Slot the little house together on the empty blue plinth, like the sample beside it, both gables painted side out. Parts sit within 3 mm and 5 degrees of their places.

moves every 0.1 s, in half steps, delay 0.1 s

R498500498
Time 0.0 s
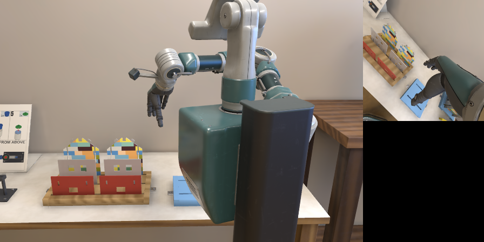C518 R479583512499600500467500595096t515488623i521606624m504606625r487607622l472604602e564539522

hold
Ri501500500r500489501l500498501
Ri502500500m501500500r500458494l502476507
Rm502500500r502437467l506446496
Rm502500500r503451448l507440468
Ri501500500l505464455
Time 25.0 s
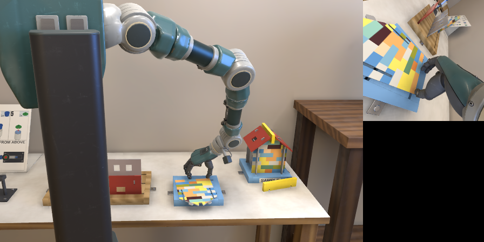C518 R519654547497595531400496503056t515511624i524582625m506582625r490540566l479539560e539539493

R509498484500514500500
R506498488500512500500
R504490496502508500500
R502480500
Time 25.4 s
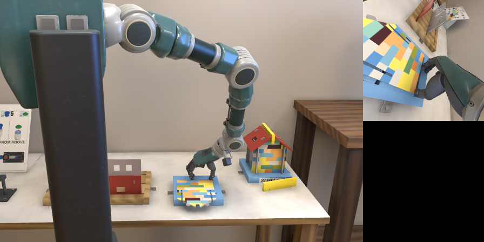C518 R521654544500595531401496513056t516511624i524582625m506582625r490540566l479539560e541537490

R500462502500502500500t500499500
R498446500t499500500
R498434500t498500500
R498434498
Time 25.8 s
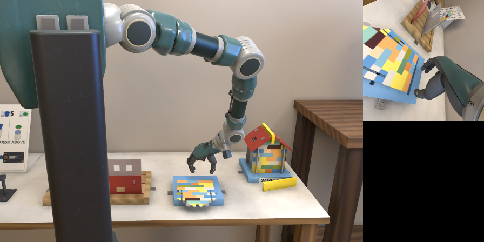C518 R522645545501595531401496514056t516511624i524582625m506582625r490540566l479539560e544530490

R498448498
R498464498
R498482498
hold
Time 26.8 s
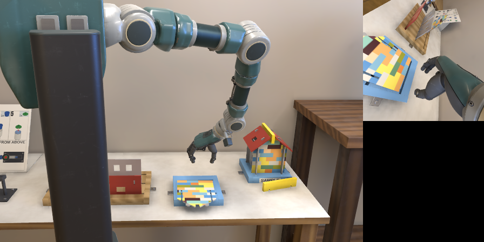C518 R522636544502595532401497513056t515511624i524582625m506582625r490540566l479539560e546518489

R504526444505474466500
R507526430508466460500
R509520422508460456500
R509510418510456452500
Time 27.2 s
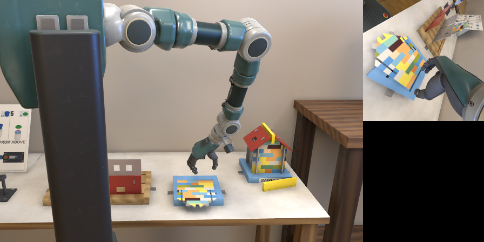C518 R524641533517591537402520496056t515511624i524582625m506582625r490540566l479539560e547516488

R507498416510452452500
R505488420510450454500
R503478428510452458500
R500472438509456464500
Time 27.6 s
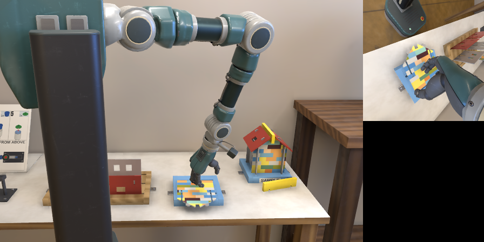C518 R526641517532580552421553467056t515511624i524582625m506582625r490540566l479539560e548511487

R496468450507462470500e504484492
R495470462507470474500e504488490
R493476476505478482500
R497486484502486490500
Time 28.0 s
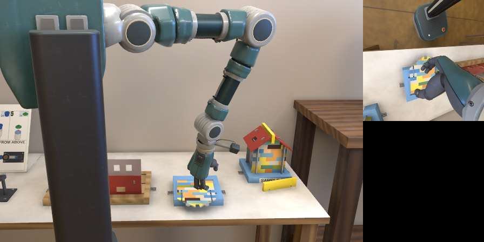C518 R526635507533568566448571453056t515511624i524582625m506582625r490540566l479539560e548507486

R498494494
hold
hold
hold
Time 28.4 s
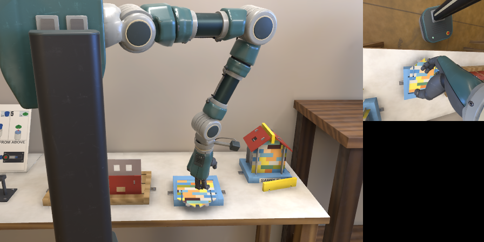C518 R525633505531566568454573450056t515511624i524582625m506582625r490540566l479539560e548506486

hold
hold
R498500502
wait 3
R494502494502496496500t500505500i500495500m500495500
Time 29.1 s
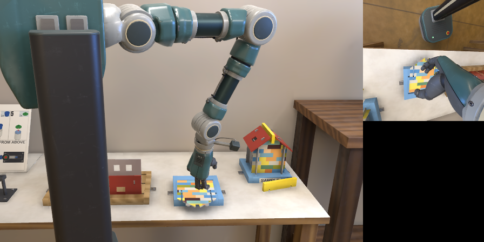C518 R525633505531566568454573450056t515511624i524582625m506582625r490540566l479539560e548507486

R492506490504490494500t500511500i500489500m500489500
R487514481508484490500t500512500i500488500m500488500
R483520475511476486500t500511500i500488500m500488500
R479524469513472486500t500510500i500495500m500494500
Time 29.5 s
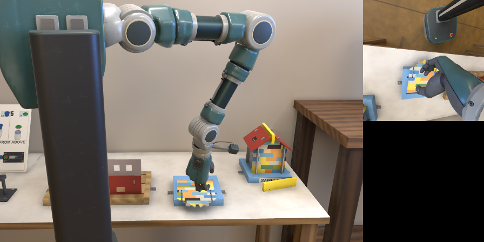C518 R524635503529561574462578450034t515522624i524571626m506571626r490540566l479539560e548510486

R479524469517470485500t500505500i500494500m500494500
R479526467519470485500t500504500i500496500
R479528469519468487500t500503499i500497499m500498499
R481528469516468489500t501512497i499494498m500494498r500501498l500500498
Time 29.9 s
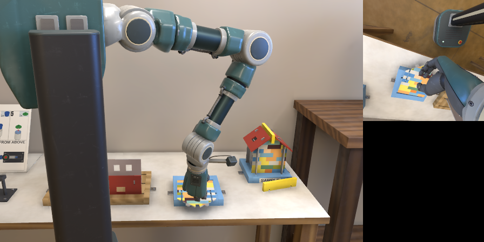C518 R519640497517549585483587453019t515529625i524564626m506563626r490540566l479539560e547522486

R481528471516470489500t500501500i500499500m500499500r499500500l500501500
R483530475516476491500t500505499i500497500m500497499r500500499l500500499
R487530481512482494500t499496501i500502501m500503501r500500501l500500501
R494530488506490496500m500502501e486538497
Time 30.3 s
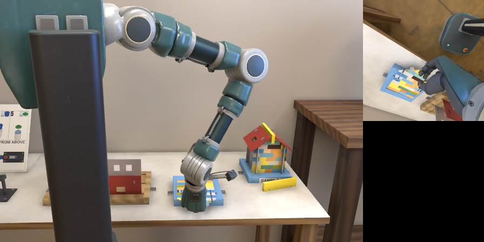C518 R515646492503538593498593462010t515535623i524560625m506560624r490540565l479539559e545535484

R496530496502496498500t500496501
R498528500
R498524500
R498518500
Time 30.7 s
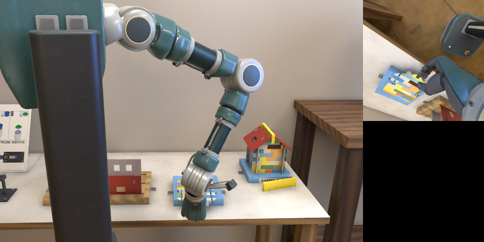C518 R515652491500536593500593464016t515531624i523562625m506562626r490540566l479539560e542542483

R498512500
hold
hold
hold
R500506500
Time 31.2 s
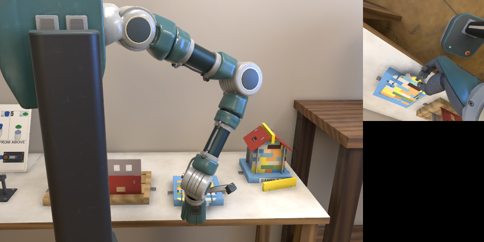C518 R515655491500536593500593464016t515531624i523562625m506563626r490540566l479539560e541544483

R500512502
R500514504
R500512508
R501508516
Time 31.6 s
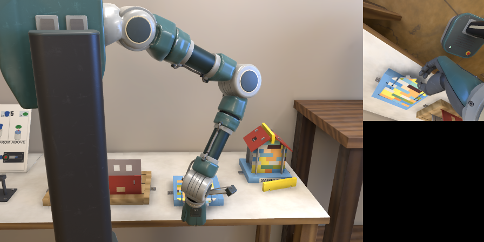C518 R515657492500536593500593464016t515531624i523562625m506563626r490540566l479539560e541545483

R499502522
R499500526m500501500
R497500526m500502500
R499500526
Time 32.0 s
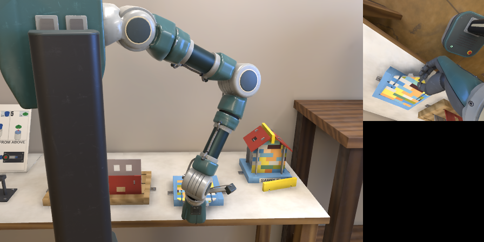C518 R515658496500536593500593464015t515531624i523562625m506560625r490540566l479539560e540545483

R497502528m500504501
R497502530
R497502534m500505501
R499504538m500505501
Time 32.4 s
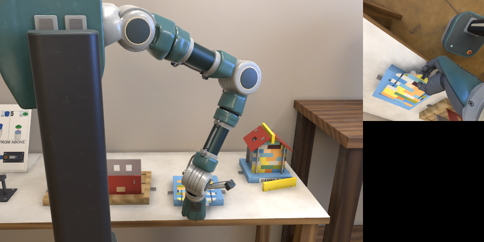C518 R515657499500539592500592461016t515531624i523562625m506561625r490540566l479539560e541543485

R499506532
R497504518504500498500
Rm500506501
Rm500507501
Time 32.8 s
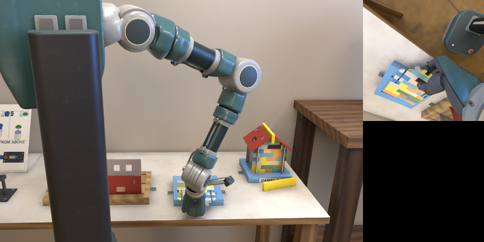C518 R515657504500539592500592461015t515531624i523562625m506561625r490540566l479539560e541542486

hold
Rt500503500i500497500m500501501
Rt500505500i500495500m500497501
Ri500495500m500496500
Rt500504500i500495500m500495500
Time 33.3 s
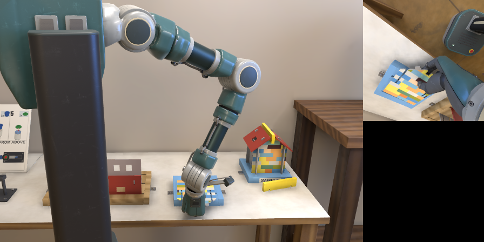C518 R515657505500538593500593462009t515534624i523559626m506559626r490540566l479539560e541542486

Rt500504500i500494500m501500500
Rt500504500i500499500m500501500
Rt500504500
Rt500506498i499495498m500496499
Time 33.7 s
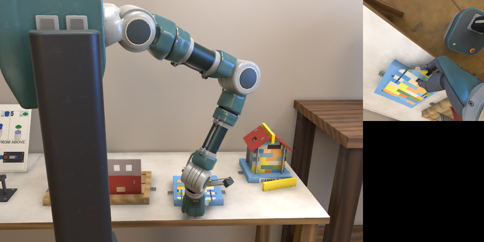C518 R515657505500537593500593463003t515538625i524556626m506557625r490540566l479539560e540543486

Rt501515494i498488496m499491496r500500497l500500498
Rt503524488i497483493m499486493l501500497
Rt503526487i496484493m499487493r500500497
Rt503527487i496484493m499487493r500500497l501501497
Rr500500497
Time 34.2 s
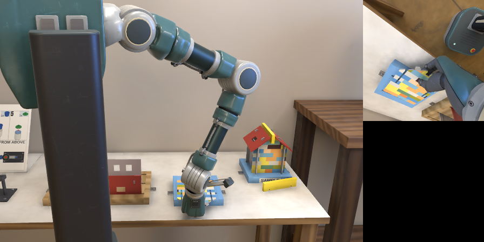C518 R515658505500536593500593464000t515541623i524554625m506554625r490540563l479539557e540543486

Rt504526488r500500497l500500498
Rr500500497l500500498
Rt504526487
Ri495488495
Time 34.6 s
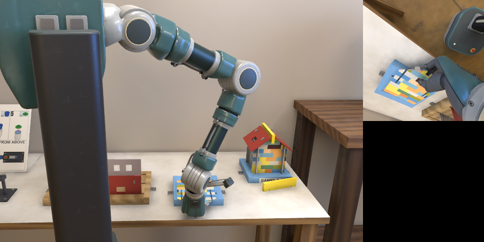C518 R515658505500536593500593464000t516540624i527553625m505554625r490540559l479540554e540543486

hold
Rt503526487
Ri495488495
Rt502526488
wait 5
R498498498
R498492500
R500488500
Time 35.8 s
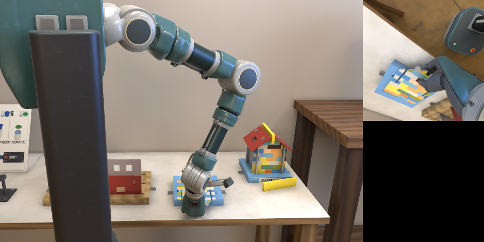C518 R515657505500536593500593464000t515541623i525554626m505554625r490540558l479540553e540543486

R500480502
R498472502
R498464506498500500500
R498458508496500500500
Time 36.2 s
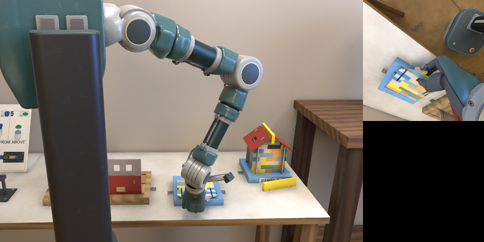C518 R515653505500537593500593463000t515541623i525554626m505554625r490540558l479540553e542539486

R498452512492500500500
R497450516486500499500
R499450520480500499500
R499450522474500499500
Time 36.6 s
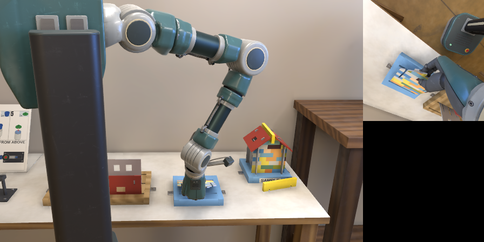C518 R515643508500545590500590455000t515541624i525554625m505554624r490540558l479540553e545529487

R499452526470500499500
R499454528468500501500
R499460528470500501500
R499464528472500501500
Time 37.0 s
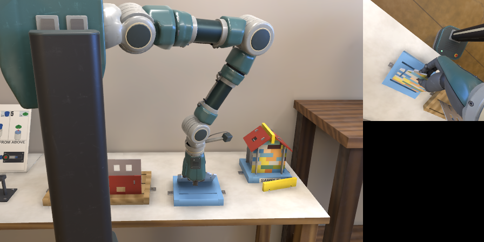C518 R515634513500563577500577437000t515540624i525553625m505554624r490540558l479540553e548513487

R499468528472500501500
R501468530470498501500
R501468532470498501500
R501468536468498501500
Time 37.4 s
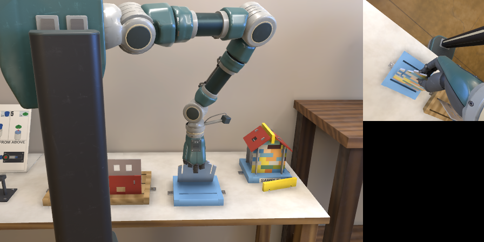C518 R516628519499578562500562422000t515540624i525553625m505554624r490540558l479540553e548506486

R498468540466498501500
R498470544464498503500
R500472546464498503500
R500474548464498503500
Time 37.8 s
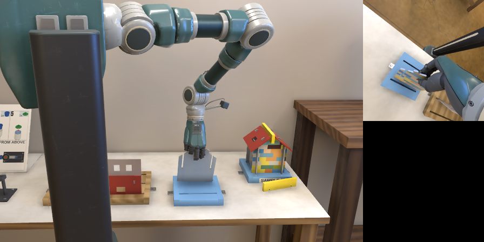C518 R516622528497591541501541409000t515540624i525553625m505553624r490540558l479540553e548508487

R500476548466498503500
R500480546468498501500
R500484544470498501500
R501488538474498499500e468546541
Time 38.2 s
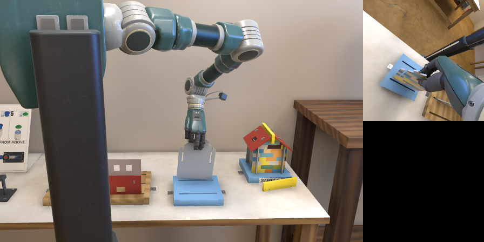C518 R516617537495598517502517401000t515540624i525553625m505553624r490540558l479540553e544518493

R501490530480498499500
R501492520486500499500
R500494512490500500500
hold
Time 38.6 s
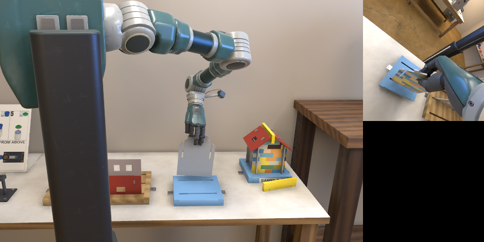C518 R516616543494600502502502400000t515540624i525553625m505553624r490540558l479540553e538526501

R498498502
R500498498
R500496498500500500500
hold
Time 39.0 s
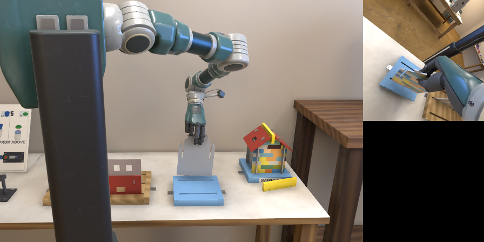C518 R516616544494600501503501400000t515540624i525553625m505553624r490540558l479540553e537528502

hold
hold
hold
R498498496
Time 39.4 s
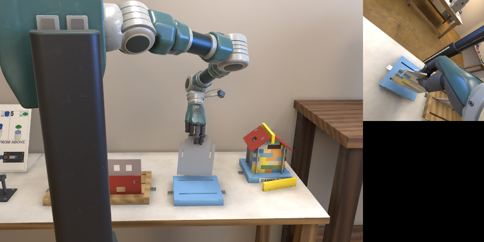C518 R516616544494600501503501400000t515540624i525553625m505553624r490540558l479540553e537528502

R498496494
hold
R500496496
hold
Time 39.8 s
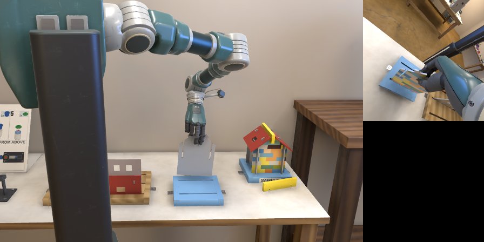C518 R516616544494600501503501400000t515540624i525553625m505553624r490540558l479540553e537528502

hold
hold
hold
hold
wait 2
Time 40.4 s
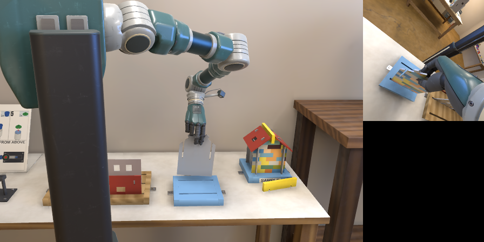C518 R516616544494600501503501400000t515540624i525553625m505553624r490540558l479540553e537528502

hold
R498500496
hold
R498502494500500498500
R498504494
R498508494500498498500
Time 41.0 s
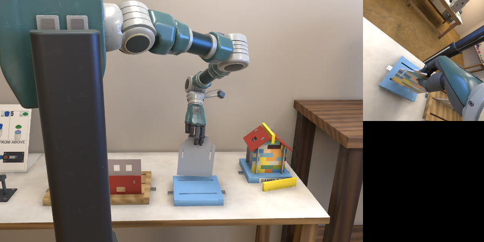C518 R516617543495600501503501400000t515540624i525553625m505553624r490540558l479540553e537528502

R498506494
R498504494
R498502494
hold
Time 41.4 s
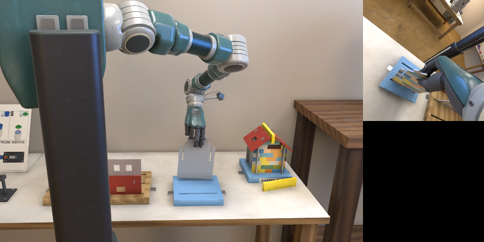C518 R516618543495600501504501400000t515540624i525553625m505553624r490540558l479540553e537529502

hold
hold
hold
R500498498
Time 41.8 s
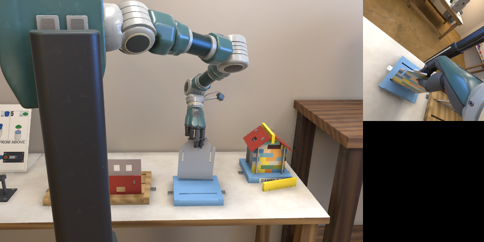C518 R516619542495600501504501400000t515540624i525553625m505553624r490540558l479540553e537529502

R502502498
R504506498
R504508498
R504508498
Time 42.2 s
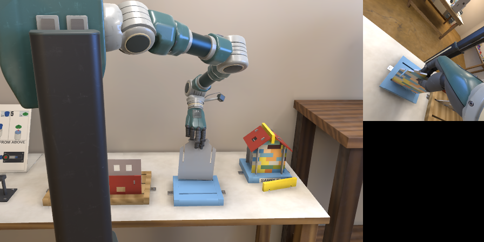C518 R517620543495600501504501400000t515540624i525553625m505553624r490540558l479540553e537529502

R502508498498500498500
R500508500
R496508504498500496500
R490510504496500496500
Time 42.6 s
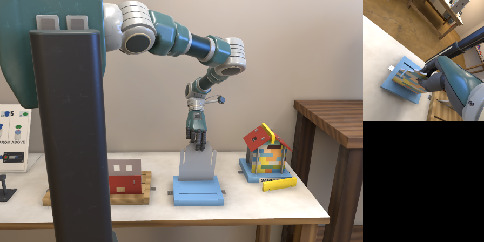C518 R518622543496600499504500400000t515540624i525553625m505553624r490540558l479540553e535531503

R488510502498500494500
R488510498500498494500
R490508496500500496500
R494506496
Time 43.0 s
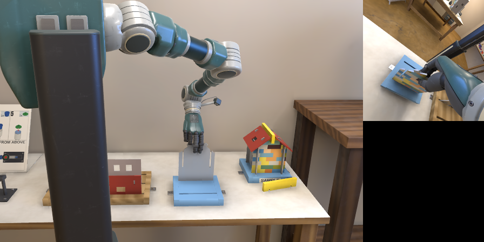C518 R516625544500600498504498400000t515540624i525553625m505553624r490540558l479540553e533534505

R498502496500500498500
hold
hold
hold
